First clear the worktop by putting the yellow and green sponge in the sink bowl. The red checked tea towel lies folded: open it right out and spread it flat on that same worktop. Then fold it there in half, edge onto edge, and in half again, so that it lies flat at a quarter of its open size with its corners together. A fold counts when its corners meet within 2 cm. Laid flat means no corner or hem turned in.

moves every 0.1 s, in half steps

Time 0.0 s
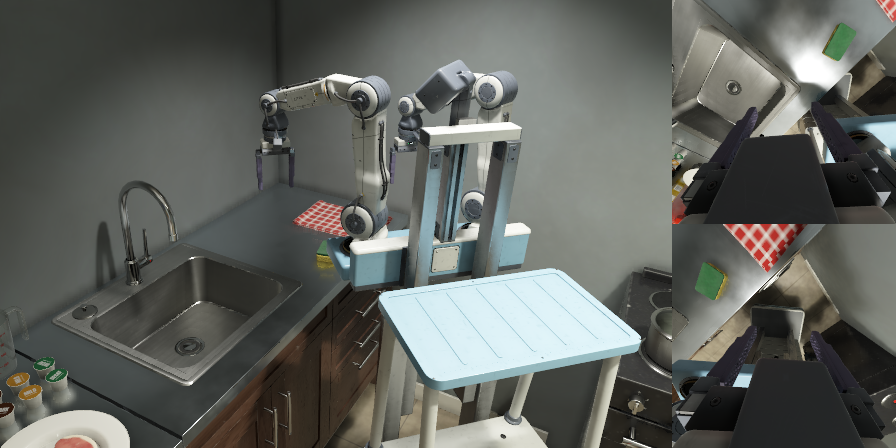C527 R557676675500600500596500527080e605587626 L456666634500600500596500527080e518587598

hold
L519524515500506500500
L546562539500516500500
R500500500 L572598561500526500500
L585618574500532500500
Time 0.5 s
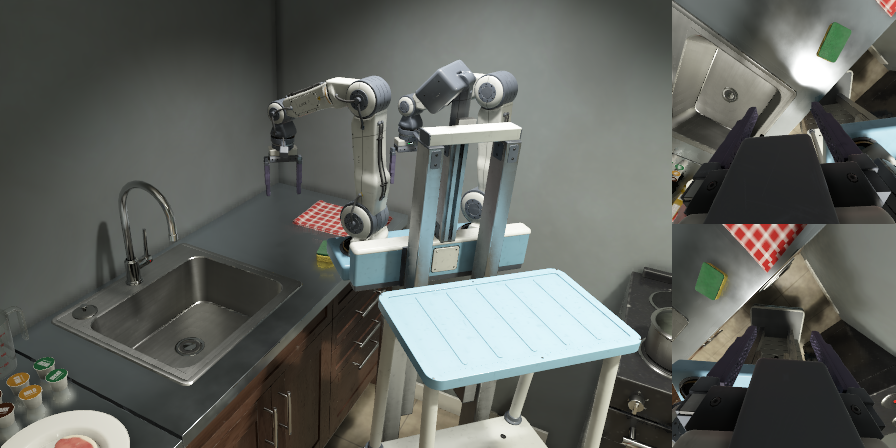C527 R557676675500600500596500527080e605587626 L462676640500600500598500519080e518587599

L592626578500534500500
L593628579500536500500
L596628579501536499500
L595628578501536499500
L595628578501534499500
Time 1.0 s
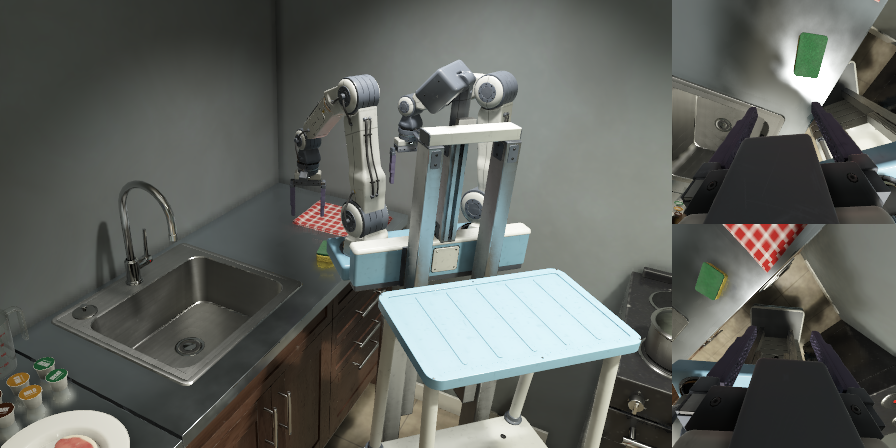C527 R557676675500600500596500527080e605587626 L480701656500600499600500495080e512588608

L593628579503534500500
L586628572503532500500
L572628561503528500500
L552608542501520499500
L530576524
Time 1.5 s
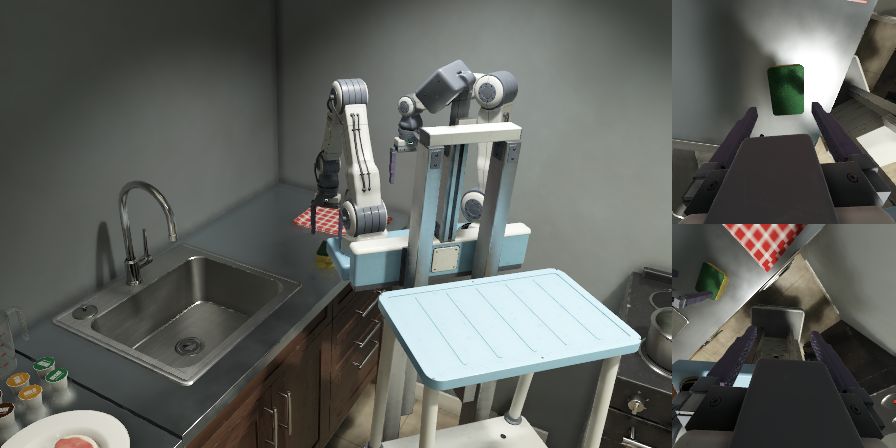C527 R557676675500600500596500527080e605587626 L494723667500600499597500477080e507596632

L514540511
L504518504
hold
hold
hold
L500504500
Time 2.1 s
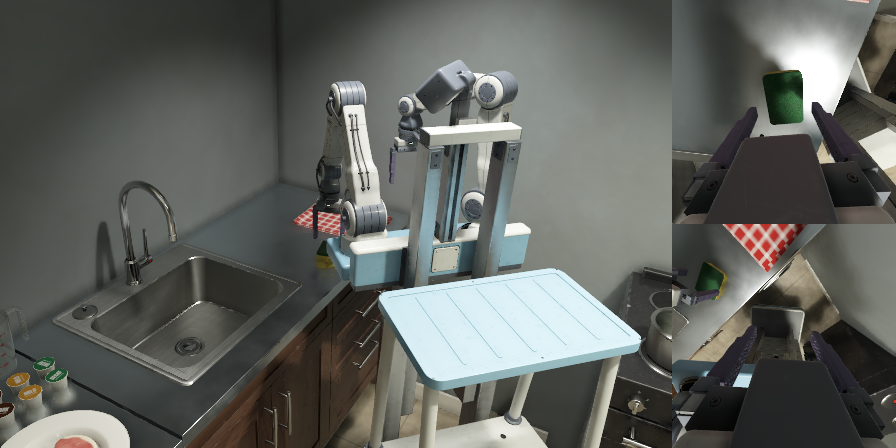C527 R557676675500600500596500527080e605587626 L496728669500600500597500475080e506599637

L500526500
L500554500
L501574499
L501578499
L501558499
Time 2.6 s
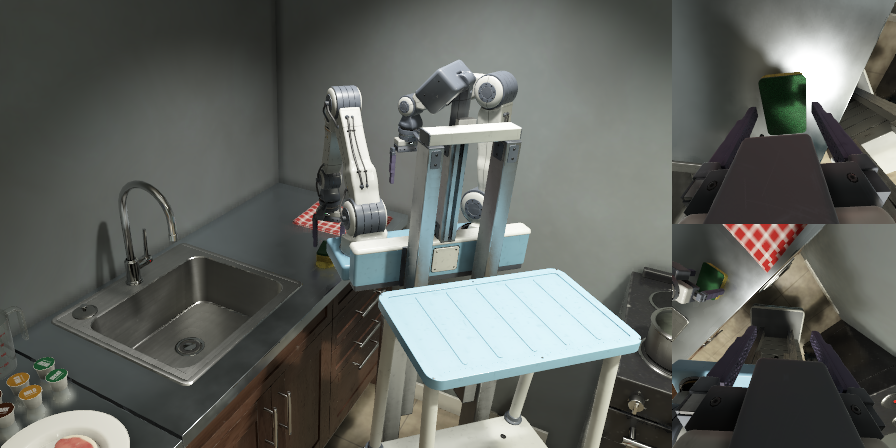C527 R557676675500600500596500527080e605587626 L496737668500600500597500475080e504605645

hold
hold
L500502500500500500472
hold
hold
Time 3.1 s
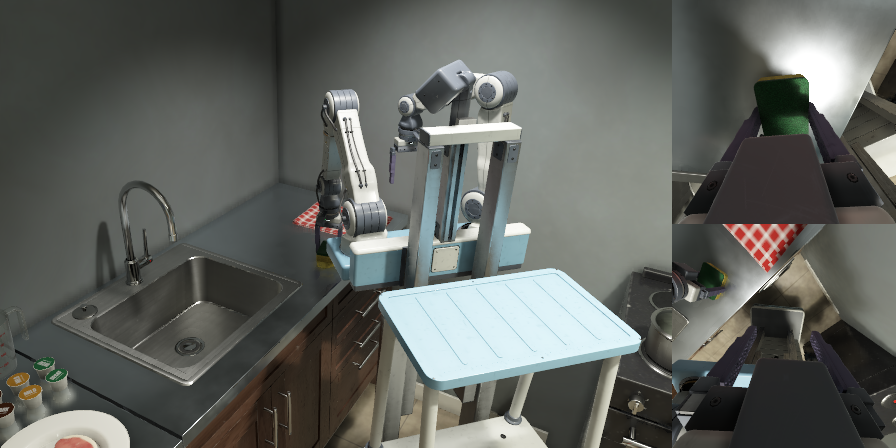C527 R557676675500600500596500527080e605587626 L496742668500600500597500475063e502607649

hold
hold
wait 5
L496454496500498500500
L486414489500496500500
L454408464501486501500
